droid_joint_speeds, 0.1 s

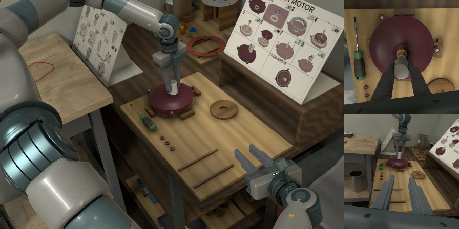R joints 23 57 -33 98 -48 55 -80, 565 -232 251, 19 95 -25, 98 -20 -1, 34. L joints 88 40 -113 87 -91 65 145, 651 288 127, 0 0 -100, 99 13 0, 31. Torso joints 840. Base. Camera 50 -782 1055, 36 66 -66, 84 -54 -8

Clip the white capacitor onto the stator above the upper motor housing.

[-0.01, 0.01, 0.01, 0.01, 0.00, 0.00, 0.00, 0.74, 0.00, 0.01, 0.00, 0.02, -0.01, 0.00, 0.01, 0.62, 0.000, 0.000, 0.000, 0.00]
